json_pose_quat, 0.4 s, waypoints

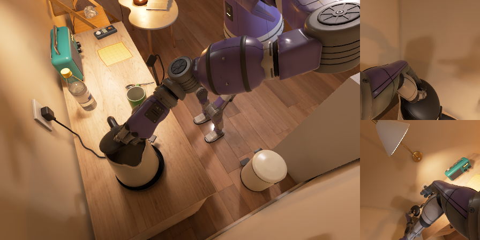R 346 -8 605, 27 93 -24, 83 -35 -43, 96, tips 15 -12 123, 21 106 124, 4 106 125, -13 107 122. L 609 352 266, 66 -23 -71, -59 -75 -30, 4, tips 16 -33 124, 16 -61 125, 6 -44 66, -10 -42 58. Camera 563 618 702, -21 -47 -86, -90 44 -1
{"right": {"position": [0.346, -0.008, 0.605], "rotation": [0.474, -0.719, -0.320, -0.396], "gripper": 0.096, "thumb": [0.015, -0.012, 0.123], "index": [0.021, 0.106, 0.124], "middle": [0.004, 0.106, 0.125], "ring": [-0.013, 0.107, 0.122]}, "left": {"position": [0.609, 0.352, 0.266], "rotation": [0.019, -0.856, 0.351, -0.379], "gripper": 0.004, "thumb": [0.016, -0.033, 0.124], "index": [0.016, -0.061, 0.125], "middle": [0.006, -0.044, 0.066], "ring": [-0.010, -0.042, 0.058]}}

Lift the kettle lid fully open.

{"right": {"position": [0.346, -0.008, 0.606]}, "left": {"position": [0.612, 0.333, 0.284], "rotation": [0.159, -0.852, 0.385, -0.318], "gripper": 0.000, "thumb": [0.015, -0.039, 0.122], "index": [0.017, -0.054, 0.123], "middle": [0.006, -0.044, 0.065]}}
